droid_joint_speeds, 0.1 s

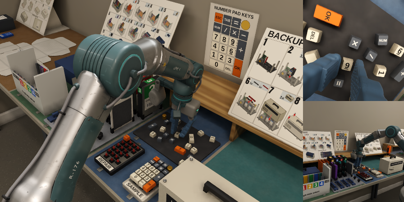R joints -17 42 80 8 58 -6, 636 218 31, -3 11 -99, -32 94 12, 21. Torso joints 41. Base. Camera 73 -344 699, 52 64 -57, 78 -63 0

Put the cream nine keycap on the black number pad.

[0.00, 0.06, 0.03, 0.01, -0.09, -0.02, 0.76, 0.000, 0.000, 0.000, 0.00]
